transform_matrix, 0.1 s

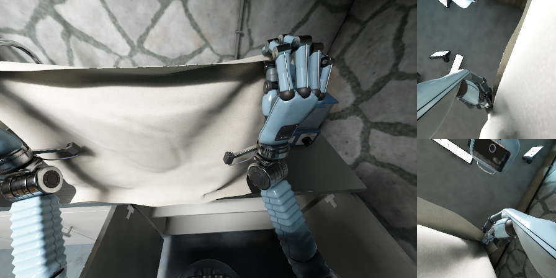R 389 -126 1318, 88 14 45, -45 -8 89, 0, tips 17 82 123, 25 93 127, 6 93 127, -11 91 122, -28 93 106. L 387 402 1318, 79 41 46, 41 21 -89, 0, tips 15 -81 126, 25 -91 128, 6 -93 127, -11 -90 122, -27 -93 106. Camera 114 -4 1400, 70 -4 -71, -5 -100 0
right matrix: -0.158 -0.447 0.880 0.389 0.987 -0.080 0.137 -0.126 0.009 0.891 0.454 1.318; gripper: 0.000; thumb: 0.017 0.082 0.123; index: 0.025 0.093 0.127; middle: 0.006 0.093 0.127; ring: -0.011 0.091 0.122; little: -0.028 0.093 0.106
left matrix: 0.460 0.406 0.789 0.387 -0.888 0.213 0.408 0.402 -0.003 -0.888 0.459 1.318; gripper: 0.000; thumb: 0.015 -0.081 0.126; index: 0.025 -0.091 0.128; middle: 0.006 -0.093 0.127; ring: -0.011 -0.090 0.122; little: -0.027 -0.093 0.106

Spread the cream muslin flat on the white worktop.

right matrix: -0.143 -0.301 0.943 0.425 0.990 -0.053 0.133 -0.127 0.010 0.952 0.305 1.288; thumb: 0.017 0.089 0.121; index: 0.024 0.089 0.125; middle: 0.006 0.090 0.126; little: -0.027 0.093 0.106
left matrix: 0.443 0.268 0.855 0.423 -0.896 0.143 0.420 0.402 -0.009 -0.953 0.304 1.288; thumb: 0.017 -0.087 0.123; index: 0.023 -0.086 0.126; middle: 0.006 -0.091 0.126
